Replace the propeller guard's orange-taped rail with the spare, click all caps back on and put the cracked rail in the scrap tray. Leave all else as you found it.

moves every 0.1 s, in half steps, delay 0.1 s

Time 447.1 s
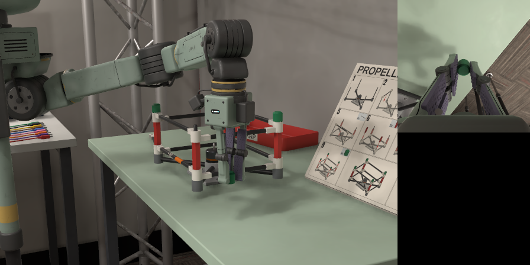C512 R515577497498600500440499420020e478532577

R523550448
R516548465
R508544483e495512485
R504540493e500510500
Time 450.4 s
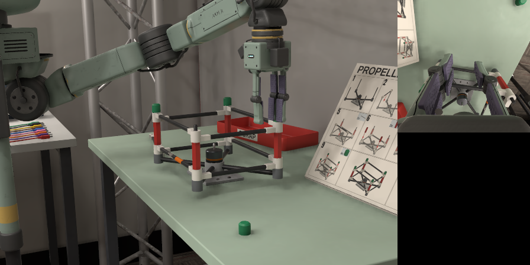C512 R537553534500600499415500447036e478522595

R531474586502518500500e492484539
R527480575502516500500
R522486562502512500500
R512498539500508500500
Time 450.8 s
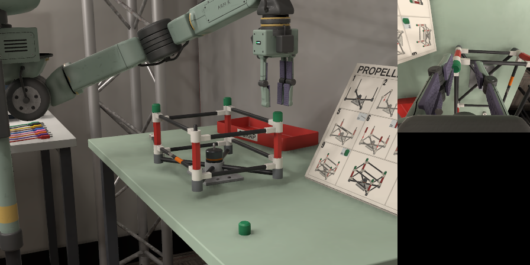C512 R543548551500600499409500458036e477518604

R508514522
R504520509500502500500
hold
hold
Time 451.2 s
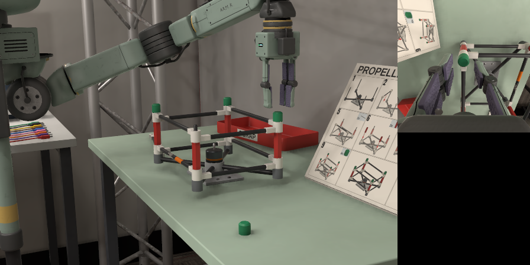C512 R545550556500600499408499461036e477520608

hold
hold
R500516498
R500530498
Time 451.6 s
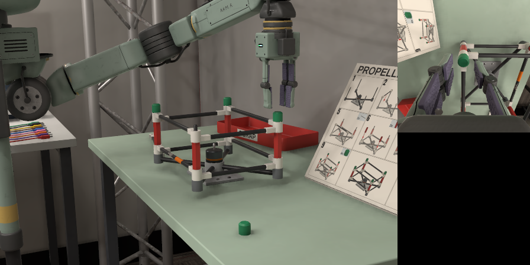C512 R545550556500600500408500461036e477520608

R500534500
R500526500500502498464
R500516500
R500508500500500500500
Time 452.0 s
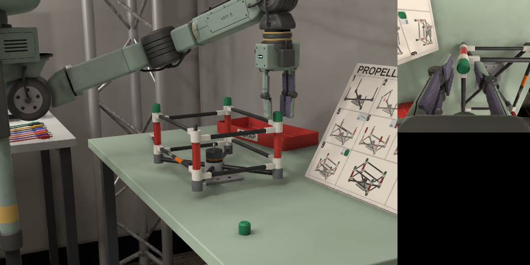C512 R545557555500600500408500462035e478523610

hold
hold
hold
hold
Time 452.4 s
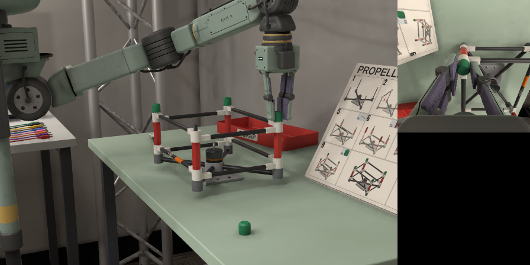C512 R545557555500600500408500461020e478524611

hold
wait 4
R498480498
R500464500
R502458511
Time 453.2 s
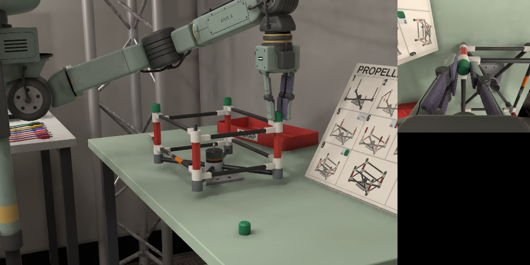C512 R545556555500600500408500461020e478523610

R509476524
R517506543e498498518
R525530556e499508533
R530550572
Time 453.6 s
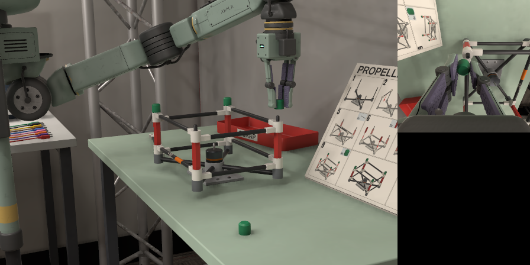C512 R546551560500600500408500461020e478521610

R533558583
R536562588
R536562588
R532556578
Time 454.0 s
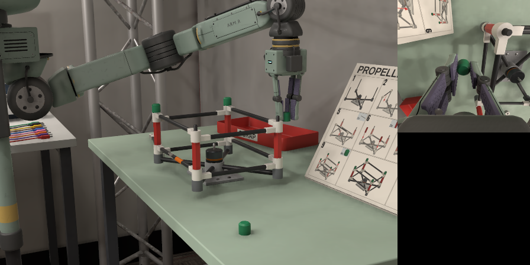C512 R553562576500600499408500461020e478527619

R527552567e498520526
R519552545
R511560527
R506574511
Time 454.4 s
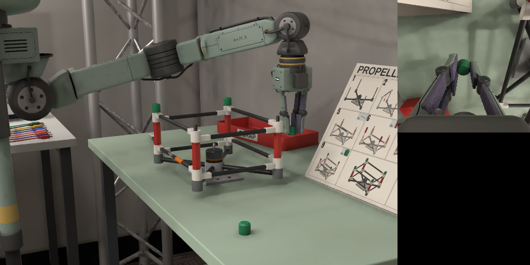C512 R559574590500600500408500461020e478532625

R503580505
R500568500
R498550498e500520510
R498536500
